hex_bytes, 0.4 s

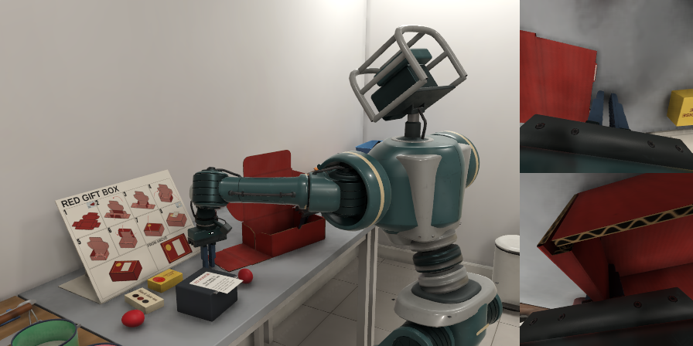R 148 587 1608, -26 91 33, -78 0 -62, 9. L -172 598 1319, 0 100 -1, -81 -1 -58, 11. Base. Camera 1390, -1 23 97, 100 2 0

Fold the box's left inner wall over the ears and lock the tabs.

800800800800800800FFF7E87527D67FD7FB816FF3800800800
